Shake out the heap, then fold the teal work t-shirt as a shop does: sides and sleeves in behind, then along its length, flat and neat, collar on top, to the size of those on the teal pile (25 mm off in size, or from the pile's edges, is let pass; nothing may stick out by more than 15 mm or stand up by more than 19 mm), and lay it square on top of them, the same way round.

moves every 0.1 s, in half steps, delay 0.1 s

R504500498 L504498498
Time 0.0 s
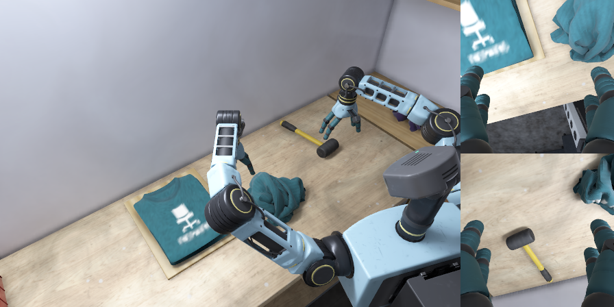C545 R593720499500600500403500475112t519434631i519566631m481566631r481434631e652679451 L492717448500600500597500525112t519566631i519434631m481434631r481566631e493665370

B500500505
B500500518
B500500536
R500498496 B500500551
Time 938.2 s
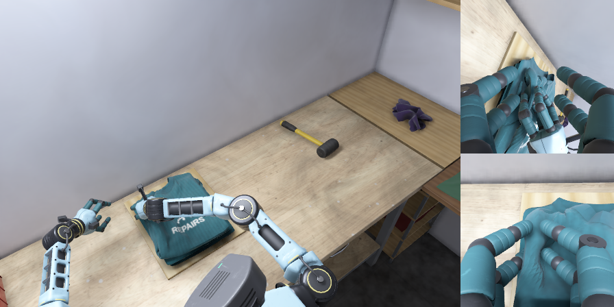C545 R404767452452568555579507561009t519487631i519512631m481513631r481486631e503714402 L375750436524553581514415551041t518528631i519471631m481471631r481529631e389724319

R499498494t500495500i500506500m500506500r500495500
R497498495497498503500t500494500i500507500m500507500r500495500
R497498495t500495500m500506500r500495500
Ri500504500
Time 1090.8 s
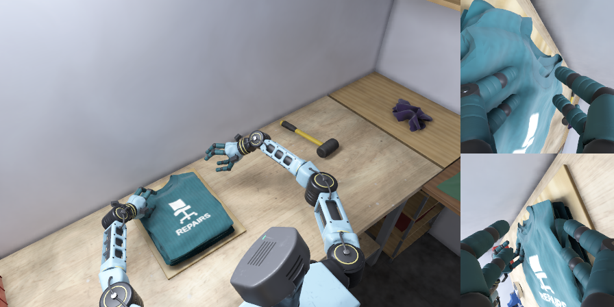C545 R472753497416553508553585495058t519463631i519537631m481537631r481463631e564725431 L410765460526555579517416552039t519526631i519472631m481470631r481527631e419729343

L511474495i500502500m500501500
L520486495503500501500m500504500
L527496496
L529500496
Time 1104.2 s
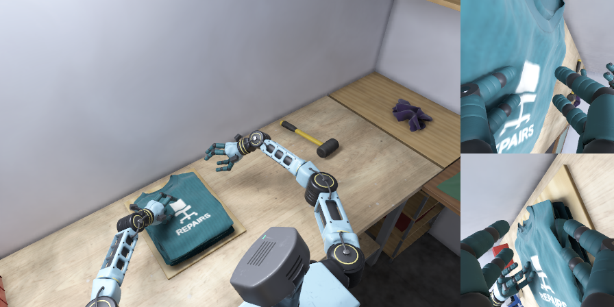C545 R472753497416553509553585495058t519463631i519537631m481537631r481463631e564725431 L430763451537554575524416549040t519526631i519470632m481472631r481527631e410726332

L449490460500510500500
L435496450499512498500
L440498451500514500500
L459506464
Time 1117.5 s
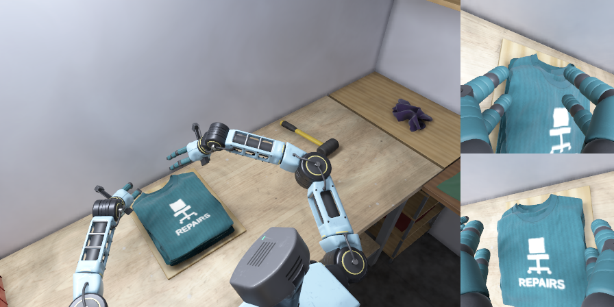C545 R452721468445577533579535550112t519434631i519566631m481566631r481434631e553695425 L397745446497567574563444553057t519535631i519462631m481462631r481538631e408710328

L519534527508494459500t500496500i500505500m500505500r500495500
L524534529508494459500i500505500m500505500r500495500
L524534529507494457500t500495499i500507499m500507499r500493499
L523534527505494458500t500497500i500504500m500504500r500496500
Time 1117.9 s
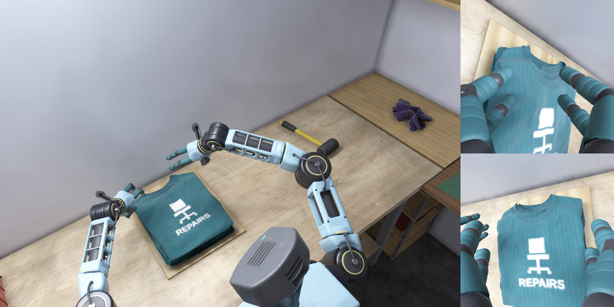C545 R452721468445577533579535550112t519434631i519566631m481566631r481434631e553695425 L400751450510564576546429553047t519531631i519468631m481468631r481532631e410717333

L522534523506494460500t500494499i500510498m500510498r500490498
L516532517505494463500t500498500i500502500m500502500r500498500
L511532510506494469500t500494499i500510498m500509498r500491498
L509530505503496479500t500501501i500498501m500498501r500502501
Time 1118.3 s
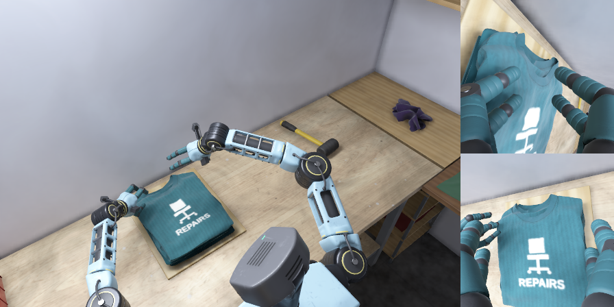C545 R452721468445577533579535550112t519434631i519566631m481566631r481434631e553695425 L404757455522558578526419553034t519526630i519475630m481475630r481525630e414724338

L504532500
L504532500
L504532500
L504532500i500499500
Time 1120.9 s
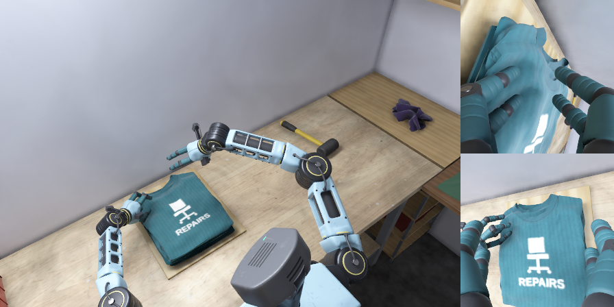C545 R452721468445577533579535550112t519434631i519566631m481566631r481434631e553695425 L405768457526555579518416552037t519526631i519474631m481474631r481526631e417731341

hold
L501502497i500494501m500487502
L501498497
L501488497
L501480497
L501470497
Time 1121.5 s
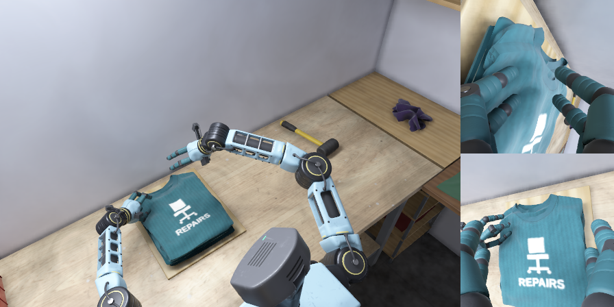C545 R452721468445577533579535550112t519434631i519566631m481566631r481434631e553695425 L405767457526555579518416552039t519526631i519471631m481471632r481526631e417731341

L500464496m500492500
L502468495i500501500m500495500
L508476494i500504500m500499500
L516486491502502499500i500505499m500505499
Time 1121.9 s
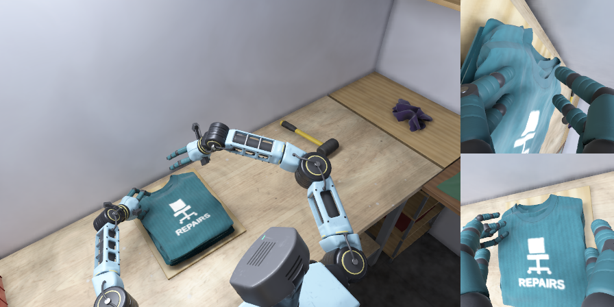C545 R452721468445577533579535550112t519434631i519566631m481566631r481434631e553695425 L405762457526555579518416552041t519526631i519469632m481464632r481526631e416728340

L521492488502504499500m500509499
L522496486m500509499
L518500487500504500500
L511508491
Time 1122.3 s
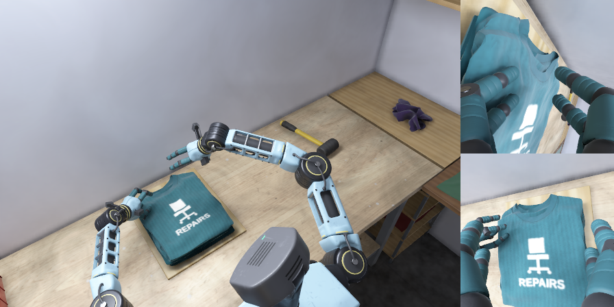C545 R452721468445577533579535550112t519434631i519566631m481566631r481434631e553695425 L408761455528554579518416551037t519526631i519473631m481471631r481526631e414728338

L508516494
L505526497
L504534498
L503534497
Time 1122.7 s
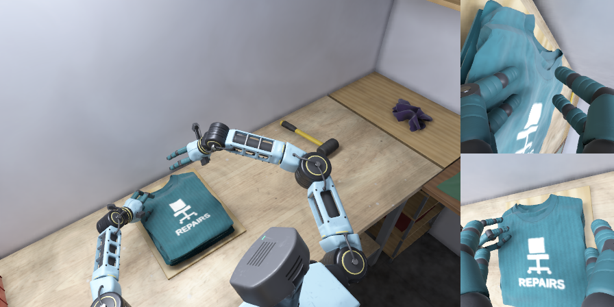C545 R452721468445577533579535550112t519434631i519566631m481566631r481434631e553695425 L409764455528554579519416551037t519526631i519473631m481473631r481526631e413729337

L503532497
L503524497
hold
L502512499i500497501m500496501
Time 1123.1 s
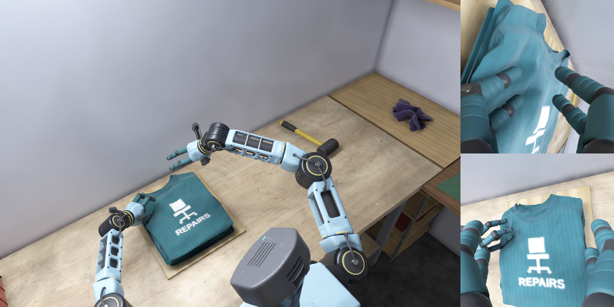C545 R452721468445577533579535550112t519434631i519566631m481566631r481434631e553695425 L409769454528554579519416551033t519526631i519477630m481477630r481526631e414732337

Li500495501m500494501
Li500494502m500493501
Li500493502m500492501
Li500492502m500491502
Li500491502m500490502
Li500490502m500489502
Li500489502m500488502
hold
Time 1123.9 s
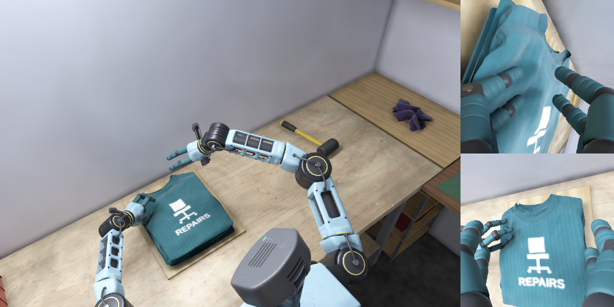C545 R452721468445577533579535550112t519434631i519566631m481566631r481434631e553695425 L409769454528555579519416551033t519526631i519477631m481477630r481526631e415732338

L502508499i500489502m500487502
Li500488502
Li500488501m500487501
Li500487501m500486501
hold
Li500487501m500486502
hold
Li500487501m500486502
L502508499
L502506499i500487501m500486501
L501502497m500486501
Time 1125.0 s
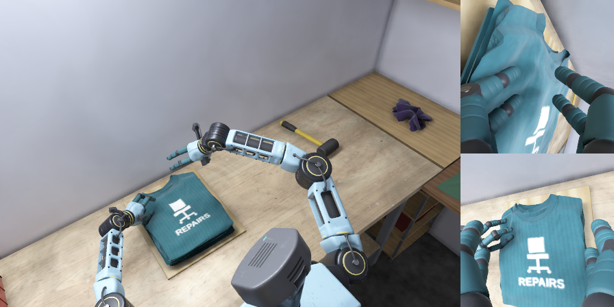C545 R452721468445577533579535550112t519434631i519566631m481566631r481434631e553695425 L409768455528554579519416551036t519526631i519474631m481474631r481526631e415732338

L501496497m500486501
L501490497
L501484497
L500478496i500491501
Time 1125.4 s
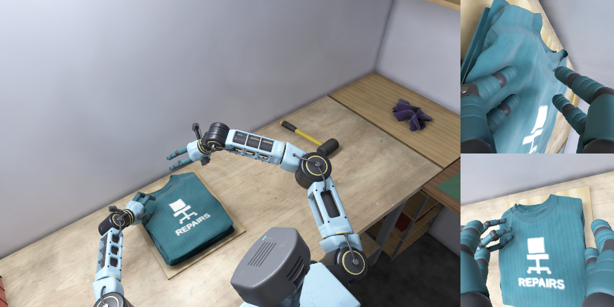C545 R452721468445577533579535550112t519434631i519566631m481566631r481434631e553695425 L409767455528555579519416551041t519526631i519469631m481470631r481526631e414731337

L500472496i500494501m500492501
L500468496i500498501m500496501
L502464495501502502500t500502500m500499500r500501500
L500464496500502509500i500506499m500502499
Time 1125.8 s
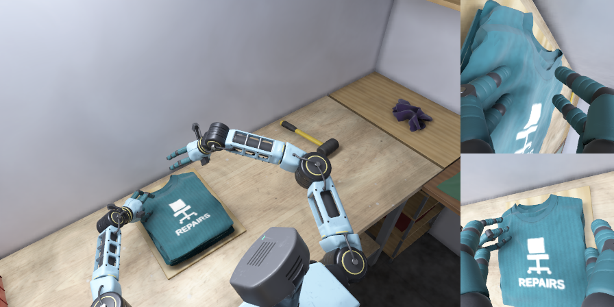C545 R452721468445577533579535550112t519434631i519566631m481566631r481434631e553695425 L409763455528555579519416551047t519526631i519464632m481463632r481526631e414729337

L497464493498502521500t500503500i500505499m500505499r500504500
L492466488496502530500i500505499m500506499
L485466483496504535500t500504500i500500499m500503499r500505500e490456487
L478466477495504537500
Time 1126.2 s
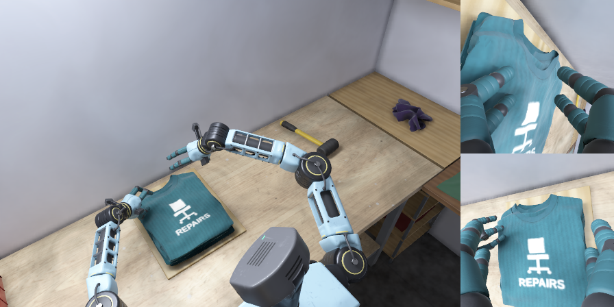C545 R452721468445577533579535550112t519434631i519566631m481566631r481434631e553695425 L407757454523558578529419552045t519529631i519468632m481467631r481529631e412725336

L472468473495504537500t500505500i500497500m500498500r500505500
L471468471495504537500
L471468471495504537500t500505500i500496500m500495500r500505500
L473468470495504537500t500503500m500496500
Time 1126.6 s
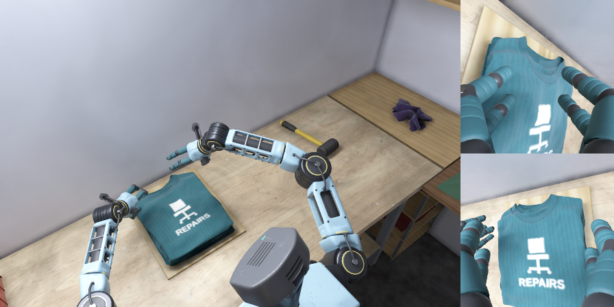C545 R452721468445577533579535550112t519434631i519566631m481566631r481434631e553695425 L402752450511564576547429552052t519534631i519466631m481466631r481534631e410717332

L477468473495504537500t500504500i500495500m500495500r500505500
L483466477495504537500t500503500
L490466483493504534500t500506500i500494500m500494500r500506500
L496466486493504528500
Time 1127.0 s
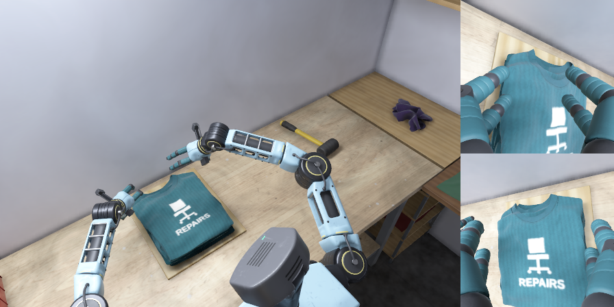C545 R452721468445577533579535550112t519434631i519566631m481566631r481434631e553695425 L398747446499566575562442553061t519539631i519462631m481462631r481539631e408712328

L504466489492504521500t500507500i500493500m500493500r500507500
L509464491491506513500i500494500
L515462493491506509500t500507500i500492500m500492500r500508500
L516462492490504507500
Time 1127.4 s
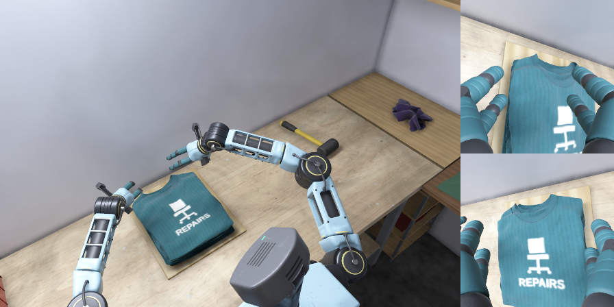C545 R452721468445577533579535550112t519434631i519566631m481566631r481434631e553695425 L398742444493569572570452553074t519546631i519455631m481455631r481545631e408707328

L521462493490504507500t500507500i500492500m500492500r500508500
L524462491490504507500
L530460493490504507500t500507500i500492500m500492500r500508500
L532460494490504507500
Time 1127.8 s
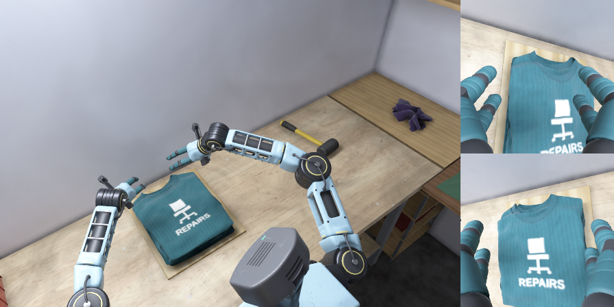C545 R452721468445577533579535550112t519434631i519566631m481566631r481434631e553695425 L401735443492573568573458554089t519553631i519447631m481447631r481553631e410703329

L535460495490504507500t500507500i500492500m500492500r500508500
L540462495490504507500r500505500
L540462495492504506500t500506500i500494500m500494500r500506500
L539466498492504506500
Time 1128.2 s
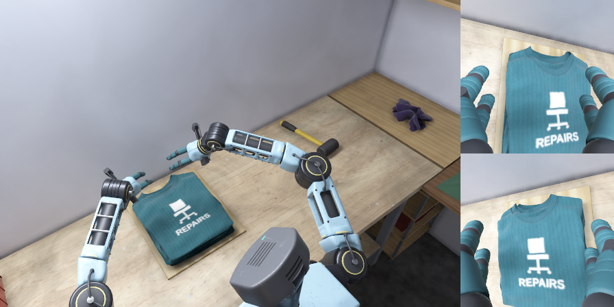C545 R452721468445577533579535550112t519434631i519566631m481566631r481434631e553695425 L407729442490576564576464554105t519561631i519439631m481439631r481561631e412699331

L535470499494504505500t500504500i500496500m500496500r500504500
L530476499
L523482498496502502500t500502500i500498500r500502500
L517486499496502502500m500499500
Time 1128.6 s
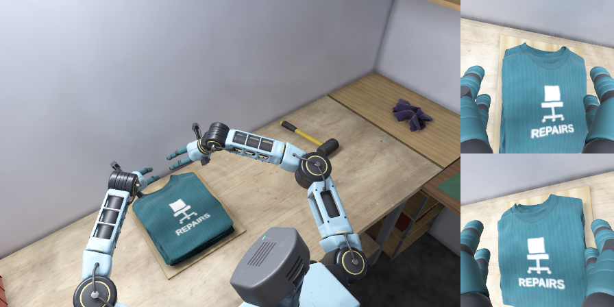C545 R452721468445577533579535550112t519434631i519566631m481566631r481434631e553695425 L412725442489578561578468554112t519565631i519435631m481435631r481565631e415696333

L510490498
hold
hold
hold
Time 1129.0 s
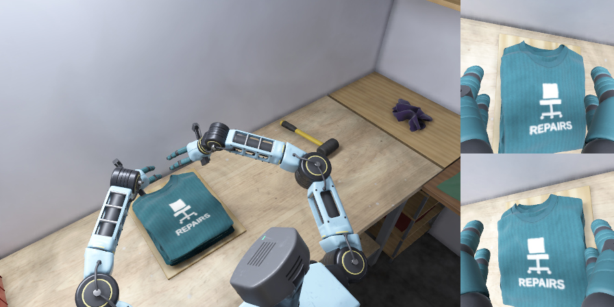C545 R452721468445577533579535550112t519434631i519566631m481566631r481434631e553695425 L414723442489579560578469554112t519566631i519434631m481434631r481566631e416694333

R504500500
R508502503t500501501i500498501m500498501r500502501
R512506508t500501500i500499500m500499500r500501500
R517510512499500503500t500502500i500498500m500498500r500502500
R523514520t500504501i500493502m500494502r500507502
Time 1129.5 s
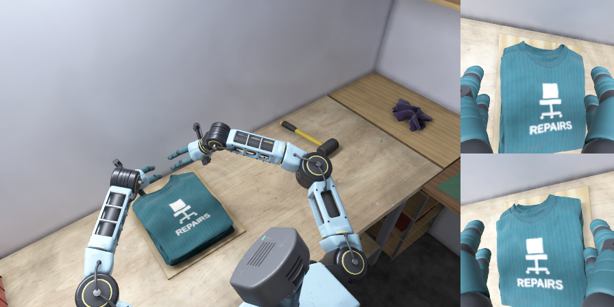C545 R453722469445577533579535550112t519435631i519565631m481565632r481435631e554696425 L414723442489579560578469554112t519566631i519434631m481434631r481566631e416694334

R528518527500502504500t500503500i500497500m500497500r500503500
R536524534499502507500t500506502i500490503m500491503r500510503
R540528539499504507500t500503499i500498499m500499499r500502499
R542532543499504507500t500502499m500499499
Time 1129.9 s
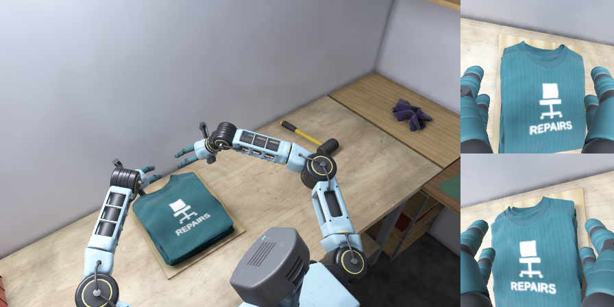C545 R458726474443575533578538549103t519440632i519559633m481559633r481441633e558698427 L414723442489579560578469554112t519566631i519434631m481434631r481566631e416694333

R542534544499504507500t500501499i500500498m500501498r500500498
R540534543499504507500t500502500i500499499m500499499r500501499
R537534542500502509500t500504500i500497499m500497499r500504500 L501500497
R532534540500504509500i500497500m500496500
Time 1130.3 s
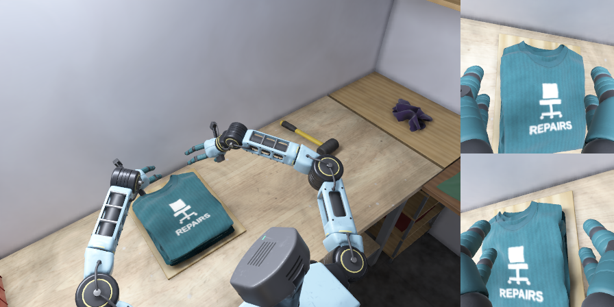C545 R464731482441573534578541547099t519442631i519557631m481559632r481443631e564702429 L414723442489579560578469554112t519566631i519434631m481434631r481566631e416694333

R528534538500504509500t500504500i500496500m500496500r500505500
R524534533497504508500t500503500i500496500m500496500
R520532530497502508500t500505500i500492501m500493501r500507501
R514532526497504508500i500496500m500497500r500503500
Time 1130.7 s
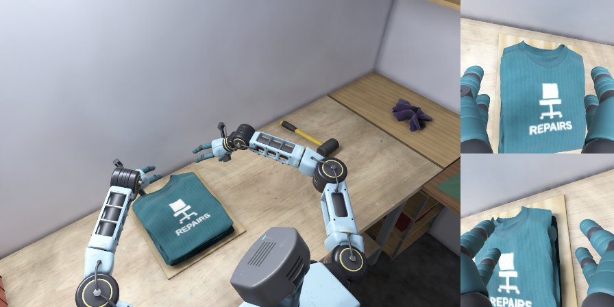C545 R469737488438570534576546546090t519447631i519553631m481554631r481447631e568707430 L414723442489579560578469554112t519566631i519434631m481434631r481566631e416694333

R508532523500504509500t500504500i500496500m500496500r500504500
R500532520495506509500
R497532517490506511500t500504500i500497500m500497500r500503500
R491530515482508513500m500497500
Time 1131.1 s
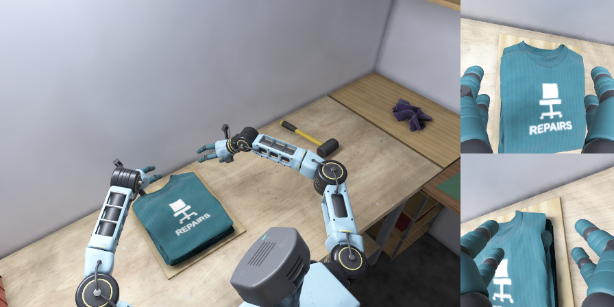C545 R470743493435568534575550543081t519451631i519549631m481550632r481452631e569711430 L414723442489579560578469554112t519566631i519434631m481434631r481566631e416694333

R489530514476510515500i500496500m500496500r500504500
R486530513473512517500t500511500i500482500m500483500r500518500
R484530514473512517500t500504500i500496500m500497500r500504500
R483530515473512517500t500501500i500499500m500499500r500501500
